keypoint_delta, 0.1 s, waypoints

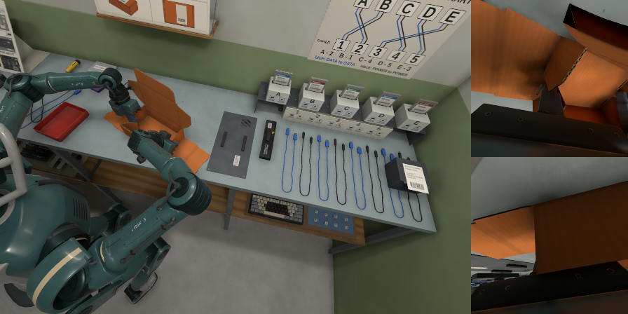R -192 757 505, 33 79 51, -84 -1 55, 3. L -370 755 592, 16 96 -22, 90 -24 -38, 0. Base. Camera 779, 7 86 51, 100 -8 0

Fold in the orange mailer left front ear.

R502509500496500502503500497 L511501476496498489497498492 B500500500
